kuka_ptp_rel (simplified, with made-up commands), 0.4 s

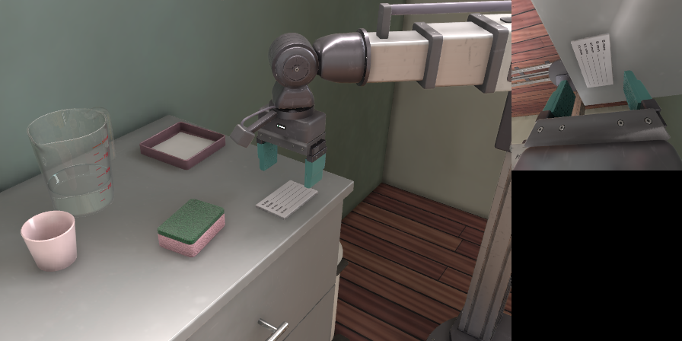R joints 47 69 69 0 -90 -46, 419 -390 60, 0 0 -100, -1 -100 0, 80. Torso joints 613. Camera 1020 18 490, -67 -54 -51, -62 79 -1

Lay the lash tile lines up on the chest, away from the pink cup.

SET_torso({t1 37.1})
